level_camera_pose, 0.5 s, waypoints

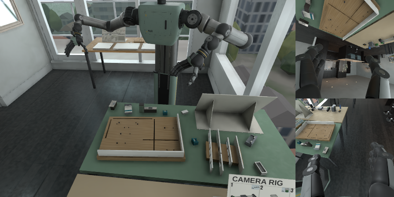R -554 481 1264, 11 57 -82, -99 -1 -14, 126, tips 0 -75 145, 23 74 147, 0 74 147, -23 74 147. L 172 467 822, -66 67 -33, 46 1 -89, 112, tips 0 66 145, 23 -64 147, 0 -64 147, -23 -64 147. Base. Camera 868, -2 59 81, 100 3 0
R362620566511557418401499486126t500500500i500500500m500500500r500500500 L543617455434567467546501411112t500500500i500500500m500500500r500500500 B500500500

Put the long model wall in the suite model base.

R361620566 L553621449458586472558502419080t500487500i500521500m500521500r500521500
